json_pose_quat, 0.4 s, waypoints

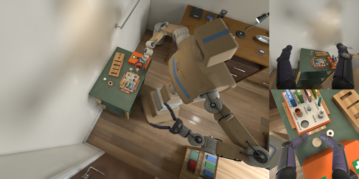R 325 -320 887, 49 24 -84, 46 -89 1, 32, tips 0 -25 146, 0 24 147. L 358 257 1345, 65 -75 -7, -69 -63 37, 126, tips 0 75 146, 0 -74 147. Base. Camera 550 333 2075, -11 -34 -94, -97 22 4
{"right": {"position": [0.325, -0.320, 0.887], "rotation": [0.063, -0.931, -0.230, -0.277], "gripper": 0.032, "thumb": [0.000, -0.025, 0.146], "index": [0.000, 0.024, 0.147]}, "left": {"position": [0.358, 0.257, 1.345], "rotation": [0.394, 0.710, -0.173, 0.557], "gripper": 0.126, "thumb": [0.000, 0.075, 0.146], "index": [0.000, -0.074, 0.147]}, "base": [0.000, 0.000, 0.000]}

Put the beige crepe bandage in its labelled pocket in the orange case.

{"right": {"position": [0.314, -0.342, 0.878], "rotation": [0.090, -0.909, -0.313, -0.259]}}
